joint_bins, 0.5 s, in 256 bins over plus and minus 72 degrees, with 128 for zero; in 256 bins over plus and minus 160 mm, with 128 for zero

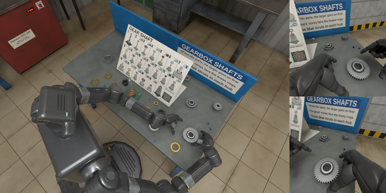R joints 39 33 -23 59 77 -62 -14, 580 -274 835, -13 49 -86, 97 25 0, 72, tips 15 -12 123, 15 106 124, 6 44 74, -10 40 66, -21 39 60. L joints 53 1 -78 76 9 -67 111, 526 -142 843, 18 -48 -86, -93 -36 0, 70, tips 15 12 123, 15 -101 125, 6 -43 74, -10 -41 66, -22 -39 60. Torso joints 338. Base. Camera 124 -353 1924, 28 42 -86, 82 -57 -1

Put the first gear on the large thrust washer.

128 128 128 129 128 128 129 190 128 128 128 128 128 128 128 128 128 128 128 128 128 128 128 139 114 119 100 142 146 122 184 128 128 128 128 128 128 128 128 128 128 128 128 128 128 128 127 128 128 128
